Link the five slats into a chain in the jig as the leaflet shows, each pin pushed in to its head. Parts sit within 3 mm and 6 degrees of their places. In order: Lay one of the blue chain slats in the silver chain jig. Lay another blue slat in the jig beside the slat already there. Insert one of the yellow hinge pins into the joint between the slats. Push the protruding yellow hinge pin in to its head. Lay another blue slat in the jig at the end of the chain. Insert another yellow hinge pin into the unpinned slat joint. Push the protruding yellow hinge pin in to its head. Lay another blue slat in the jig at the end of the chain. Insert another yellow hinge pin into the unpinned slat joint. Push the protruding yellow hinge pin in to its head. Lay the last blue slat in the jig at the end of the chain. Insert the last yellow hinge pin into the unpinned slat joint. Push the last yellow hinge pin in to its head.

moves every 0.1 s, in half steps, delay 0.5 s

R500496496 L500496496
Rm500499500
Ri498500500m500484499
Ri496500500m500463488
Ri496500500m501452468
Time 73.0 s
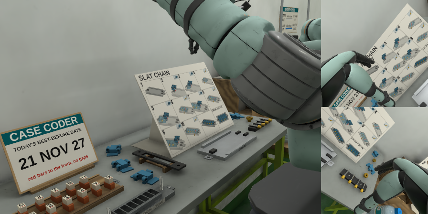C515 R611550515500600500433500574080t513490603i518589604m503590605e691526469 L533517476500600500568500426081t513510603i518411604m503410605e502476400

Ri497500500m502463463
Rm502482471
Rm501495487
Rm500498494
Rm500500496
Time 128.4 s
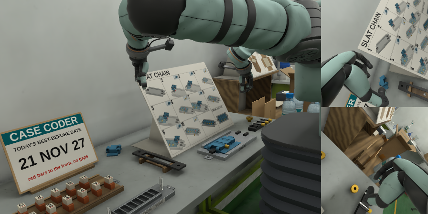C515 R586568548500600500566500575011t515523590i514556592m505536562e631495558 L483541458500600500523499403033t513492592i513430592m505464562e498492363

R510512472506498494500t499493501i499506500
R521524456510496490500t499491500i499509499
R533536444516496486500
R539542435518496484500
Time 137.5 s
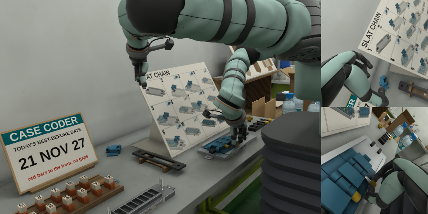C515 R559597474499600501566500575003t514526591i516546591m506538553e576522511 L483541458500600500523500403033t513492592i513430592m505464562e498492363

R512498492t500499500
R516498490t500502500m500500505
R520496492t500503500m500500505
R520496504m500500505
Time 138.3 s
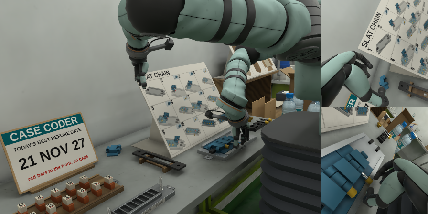C515 R561597472499600501566500575012t514522590i515555592m506537558e576522511 L483541458500600500523500403033t513492592i513430592m505464562e498492363

R494498510
R490496510
R490496510
R490498510
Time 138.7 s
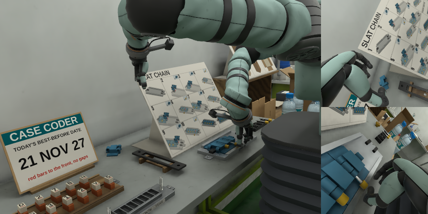C515 R564597475499600501566500575010t514523591i514556592m506537562e577522513 L483541458500600500523500403033t513492592i513430592m505464562e498492363

R492498510
R496496506
hold
Rt502500500
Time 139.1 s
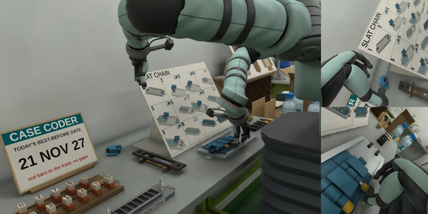C515 R562597477499600501566500575010t514523591i514556592m506537562e578522515 L483541458500600500523500403033t513492592i513430592m505464562e498492363

R502498502500500500500
R502494502t503500500 Lt500502502i500497503
R504478500 Lt500505506i500494508
R506458500 L502500500i500494507
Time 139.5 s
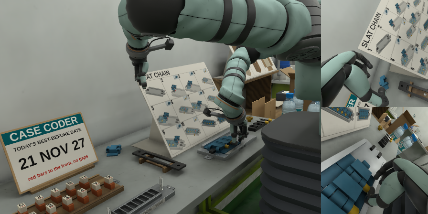C515 R560597478499600501566500575010t513523591i514556592m506537562e578522515 L483541458500600500523500403033t513492592i513430592m505464562e498492363

R512438520 L490512500500502502500t500503504
R523428546 L476528502498504506500t500502502
R535440570t499500500 L462550503498506510500
R545454585500500498500e551464579 L450566505498508512500
R551462591 L442574509498510512500
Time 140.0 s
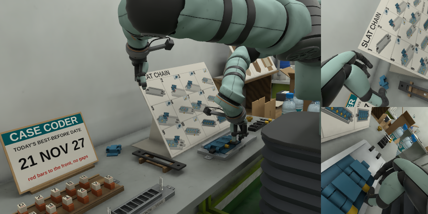C515 R560595478499600501565500576011t514523591i514556592m506537562e577520515 L483541458500600500523500403037t513494594i512427595m505464562e498492363

R551466593 L440576517498510514500
R551466593 L444574531498510516500
R553466591 L451572545498510516500
R553466591500502496500 L457566561500510516500
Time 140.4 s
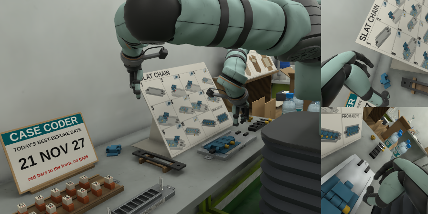C515 R565582488498600501566501576010t515523591i514556592m506537562e581507526 L477548458497600499520500402042t513498599i512423600m505464562e497495365

R553466593 L465562570500510516500
R551466593 L471564570500508514500e499550584
R549468587 L477566560500506512500
R541474569e582494519 L487558536500504510500
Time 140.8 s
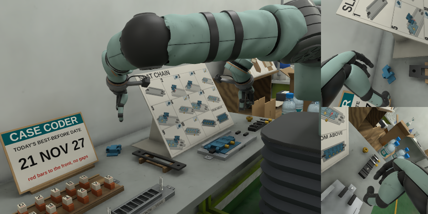C515 R575574508498600500565501576010t515523591i514556592m506537562e597500544 L463565463488599498512499401042t513498599i512423600m505464562e494507373

R531482548 L496548514
R516488524 L500526502
hold
L500498498
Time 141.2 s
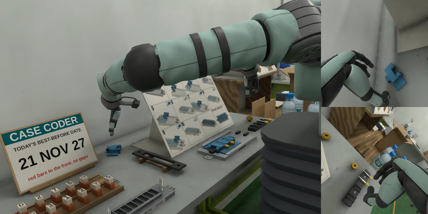C515 R586567529500600499566501575010t515523591i514556592m506537562e620494555 L454581477478598499505500400042t513498599i512423600m505464562e492519390

hold
hold
hold
L502494500
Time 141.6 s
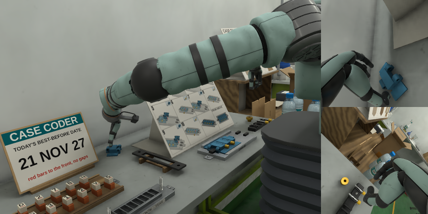C515 R593563540500600500566500575010t515523591i514556592m506537562e634493558 L452592482474597499503499400042t513498599i512423600m505464562e494526397

L502494500
hold
hold
L504514498500502500500t500494494i500506493
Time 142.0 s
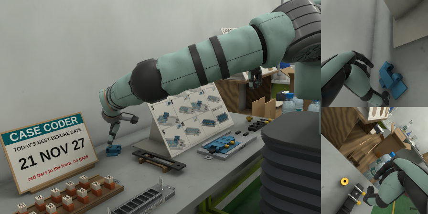C515 R592563540500600500566500575010t515523591i514556592m506537562e634493558 L451592482474597499503500400042t513498599i512423600m505464562e494526397

L506530498t500489492i501511492
L506532498t500488493i501511493
L504526498502500500500t500496499i500501500
L502514500t500490497i501511496m500500498
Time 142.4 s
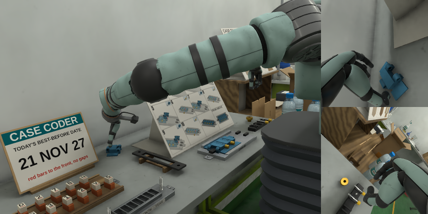C515 R592563540500600500566500575010t515523591i514556592m506537562e634493558 L451591482474597499503500400042t513498599i512423600m505464562e494526398

L502506498t500498499i500503499m500499500
Lt501490496i502512495m500500499
Lt502482494i503517493m500500497
L502498500t502480494i503519492m500500497
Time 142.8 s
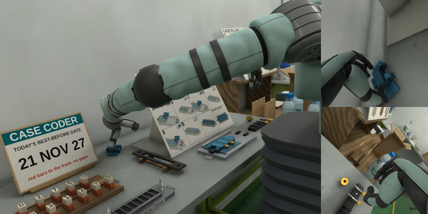C515 R592563540500600500566500575010t515523591i514556592m506537562e634493558 L452598482474597499502500400026t513488592i513434592m505464562e495529399

Li503518493
Lt502483495i503517494m500500497
L502498498t501485496i502515495
L502494498t501487496i502513496
L502474498t501488497i502512497m500500497
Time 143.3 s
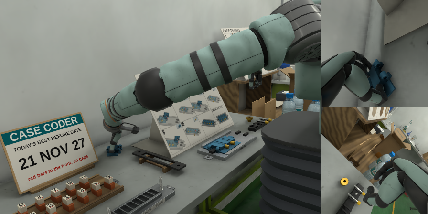C515 R592563540500600500566500575010t515523591i514556592m506537562e634493558 L452600482474597500502501400023t513486591i513436591m505463561e495531399

L504450496500502500500t501489497i502511497
L516434476500510500500t501490497
L529426456500520500500i501510497m500499498
L541438433500530500500t501491498
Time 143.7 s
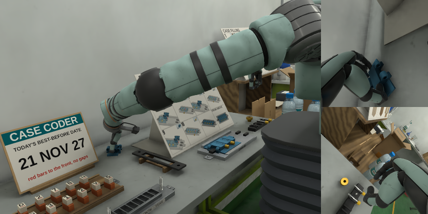C515 R592563540500600500566500575010t515523591i514556592m506537562e634493558 L452600482474597500502500400023t513485591i513436591m505463557e495531399

L549456417500536500500i501509497
L553468411500538498500
L553472411498540498500t500491498e515470422
L555472411498542498500e519468428
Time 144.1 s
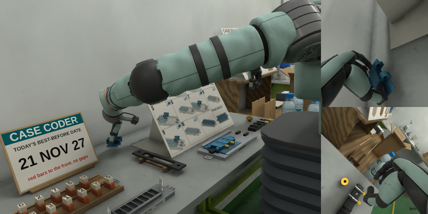C515 R592563540500600500566500575010t515523591i514556592m506537562e634493558 L454589479474597501497500400023t513485591i514436591m505463554e494526394

L555472413500540498500i501509498e525468430
L553472411500540498500
L555474411498542498500
L561474415498544498500
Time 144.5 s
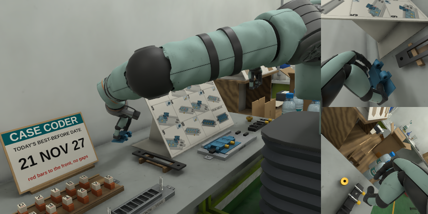C515 R592563540500600500566500575010t515523591i514556592m506537562e634493558 L464580461474596508470500405024t514485591i513436591m505462553e495519374

L567476429498548498500
L578486469500552498500
L588496511500554498500
L587506543498550498500
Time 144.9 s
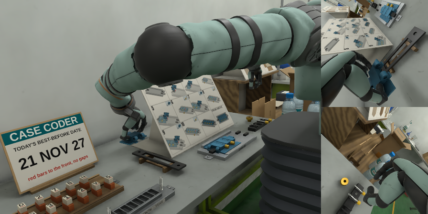C515 R592563540500600500566500575010t515523591i514556592m506537562e634493558 L476574442478596515443500418024t513485591i513436591m505462553e500510357

L579512563498542498500e467554552
L577512569500540498500e465556568
L577512569500540498500e467554576
L577512569500540500500
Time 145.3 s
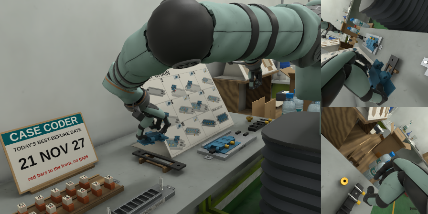C515 R592563540500600500566500575010t515523591i514556592m506537562e634493558 L492571431484596522417499445024t513485591i513436591m505462553e506502349

L577510569500540500500
L577510569500538500500
L577512569500538500500
L577512569502540500500
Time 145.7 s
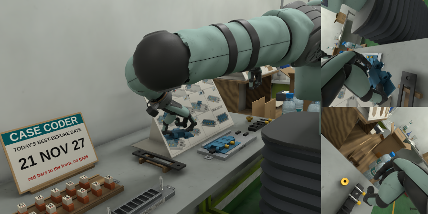C515 R592563540500600500566500575010t515523591i514556592m506537562e634493558 L510574445493597525403500475024t513485591i513436591m505462553e500513359

L577512569502540498500
L575512567500538500500
L575510567500538500500
L575510569502538500500
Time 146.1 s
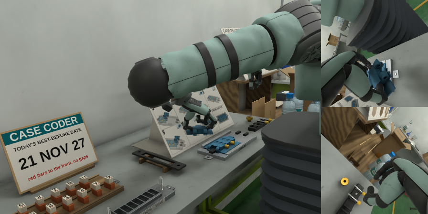C515 R592563540500600500566500575010t515523591i514556592m506537562e634493558 L527577461501597525400500506024t513485591i513436591m505462553e494524380

L575514567502538500500
L571522563502536500500
L563530557502532500500
L540538533502520500500
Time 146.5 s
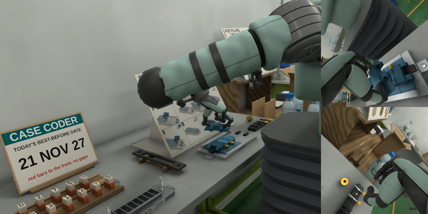C515 R592563540500600500566500575010t515523591i514556592m506537562e634493558 L544581477510597523407500536024t513485591i513436591m505462553e496531406

L516538512502508502500
L502524500
hold
hold
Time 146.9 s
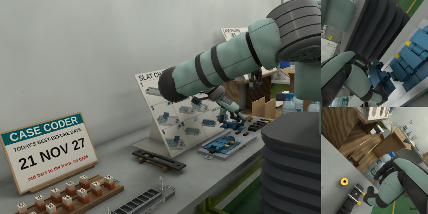C515 R593563540500600500566500575010t515523591i514556592m506537562e634493558 L560586492517597519421501562024t513485591i513436591m505462553e507535431

hold
hold
hold
hold
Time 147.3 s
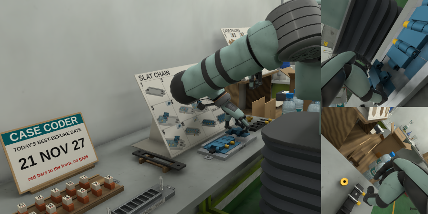C515 R593563540500600500566500575010t515523591i514556592m506537562e634493558 L564593495517597519426500567024t513485591i513436591m505462553e515538439

L498498496
hold
hold
hold
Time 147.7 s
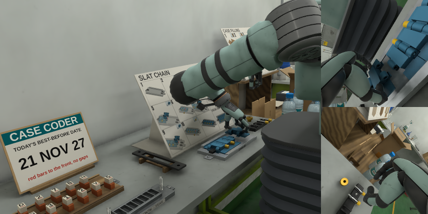C515 R593563540500600500566500575010t515523591i514556592m506537562e634493558 L564593495517597519426500567024t513485591i513436591m505462553e515539439

L500502496
L500506496498498500500
L498508496
L496510498
L496506500
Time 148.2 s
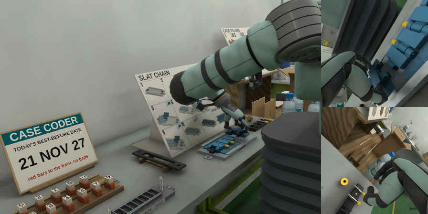C515 R593563540500600500566500575010t515523591i514556592m506537562e634493558 L564593495517597519426500567024t513485591i513436591m505462553e514539438

L496502500
L496502498
L498502496
L498502494
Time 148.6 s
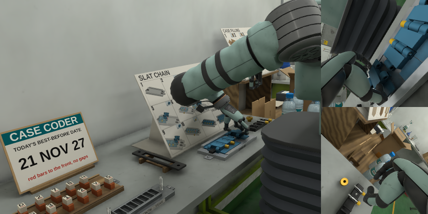C515 R593563540500600500566500575010t515523591i514556592m506537562e634493558 L563595495517597518425501566024t513485591i513436591m505462553e515539438

L498500492
L500498492
L502498492
L498498494
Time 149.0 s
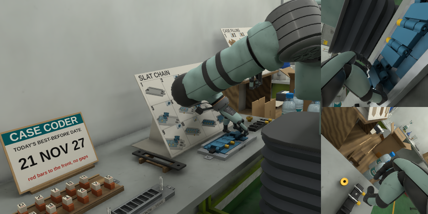C515 R593563540500600500566500575010t515523591i514556592m506537562e634493558 L562596495517597518425501566024t513485591i513436592m505462553e515540438

L494498496
L492498494
L494498490
L494498488
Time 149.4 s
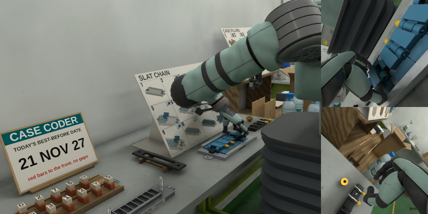C515 R593563540500600500566500575010t515523591i514556592m506537562e634493558 L562597494517597518425501566024t513485591i513436592m505462553e515541437

L494498490t501492498i501508497
L496498494
Li501508498
Lt501491498
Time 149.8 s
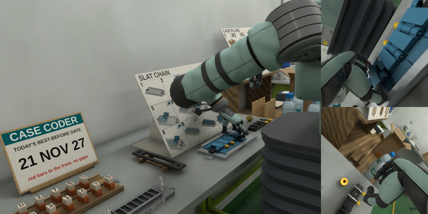C515 R593563540500600500566500575010t515523591i514556592m506537562e634493558 L561597493517597518425501566024t513486591i513436592m505462553e514541437

Lt501490498i501509497
Rt500497500i500503500 Lt501492498i501507498
Rt499492501i499508500 Lt500497500i500503500
Rt499491501i499509499 L500500498t500501500i500499500
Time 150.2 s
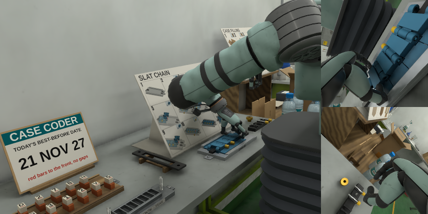C515 R593563540500600500566500575010t515523591i514556592m506537562e634493558 L560597492517597518425501566024t513486591i513436591m505462553e513541435

Lt499502500i500499500
Rt499497499i499503500 Lt500502500i500498500
L502498498t499503500i500498500
L502492498t500505502i500495501m500500501
L500476496m500501505
L498458494500498500500t500503501m500500505
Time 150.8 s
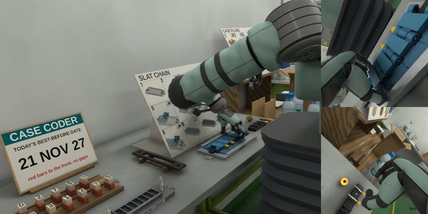C515 R593563540500600500566500575021t514516591i514563591m506537562e634493558 L560597492517597518425501566025t513486591i513435591m505462553e513541435

L486442482498484500500t500501500m500500505
L470432468496470502500m500500505
L453444453494456502500
L443460443494444502500m500501503
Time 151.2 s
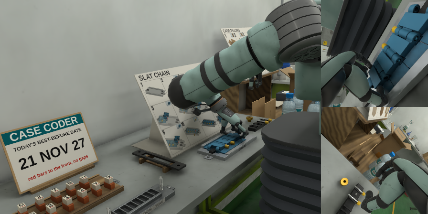C515 R593563540500600500566500575024t513514590i513565592m506537562e634493558 L560596492517597518425501566031t512490592i513431592m505462553e513541435

L439470437492438502500
L439474437490438500500m500500501
L439474439492440500500
L439474441492440500500
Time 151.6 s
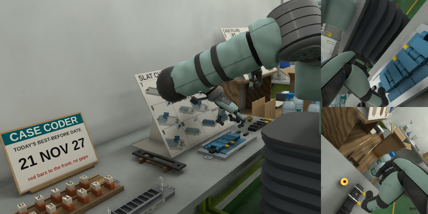C515 R593563541500600500566500575024t513514590i513565592m506537562e634493558 L555583488512597519415500553034t513492592i513429592m505463560e506534430

L439476441490438498500
R504500498 L439476441490438496500
R512514492506498496500 L439474441492440496500
R522532486512498490500 L439474441492440496500
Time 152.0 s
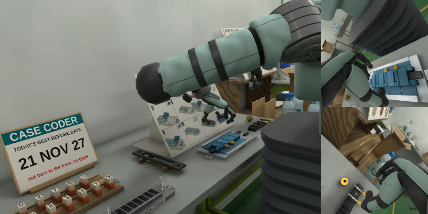C515 R592563540500600500566500575024t513514590i513565592m506537562e634493558 L541577474502599517400501508033t513492592i513429592m505464562e495529406

R534554476516496484500 L437476441492440496500e521438414
R544572469522496480500 L437476443494440496500
R544582471522496480500 L439476443494440494500
R536582475518496484500 L443476447496444494500
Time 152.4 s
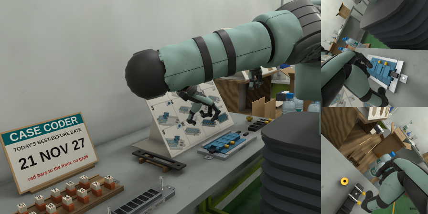C515 R593564540501600501566499575024t513514590i513565592m506537562e634493558 L527572461497599510408501460033t513492592i513429592m505463562e493520382

R524570484512496490500 L455480457498456496500
R512552494504498496500 L470484468498470496500
R506528498 L486490486498484498500
R504506500 L498496498
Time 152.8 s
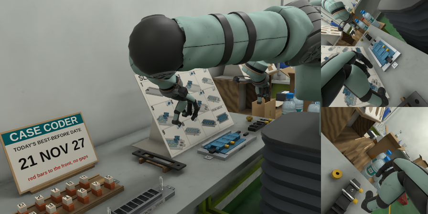C515 R601578535514598515562480576024t513514590i513565592m506537562e623499556 L512567447497600503437501423033t513492592i513429592m505463562e498507361

hold
hold
hold
hold
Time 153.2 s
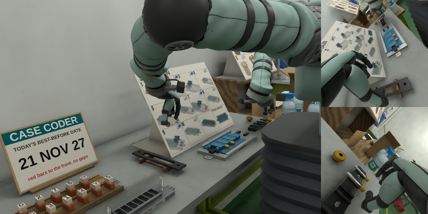C515 R605592532520595523559470575024t513514590i513565592m506537562e613512552 L503563439500600501463501407033t513492592i513429592m505463562e505496351

L506496500
hold
hold
hold
R502510504t501504500i501495500e510516502
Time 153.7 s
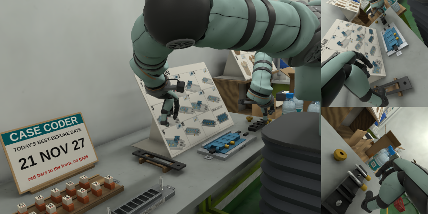C515 R605592532520596522559470575024t513514590i513565592m506537562e613513552 L503563439500600501463501407033t513492592i513429592m505463562e505496350

R502522508500502500500e512526500
R502524506t501504500i501495500e508524498
R502520502i500495500e506522498
R502512498i500495500
R502506498t500501500i500495500
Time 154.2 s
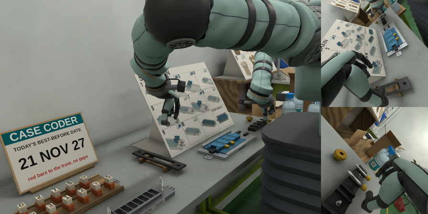C515 R605592532520596522559471575024t513514590i513565592m506537562e613513552 L503563439500600501463501407033t513492592i513429592m505463562e505496350

Rt500503500i501495500
Rt500504500i501495500
Rt501504500i501495500
Rt500504500i500495500
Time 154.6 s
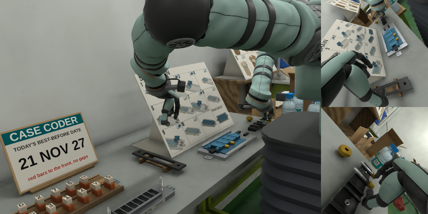C515 R605598534520595522560470574017t514518590i514559592m506537562e615518552 L503563439500600501463501407033t513492592i513429592m505463562e505495350

Rt500504500i500495500
Rt500504500i500495500
Rt500504500i501495500
Rt500499499i500499499
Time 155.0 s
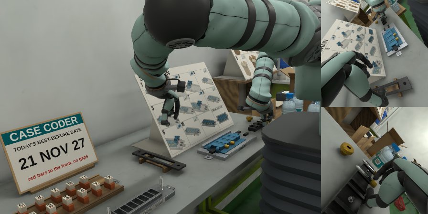C515 R605599533520595522560470574012t514521590i515553592m506537562e615519552 L503563439500600501463501407033t513492592i513429592m505463562e505495350

Rt500501499i500497498m500500499
Rt501504497i501495496m500500497
R502494500t501506498
R502476498m500500497
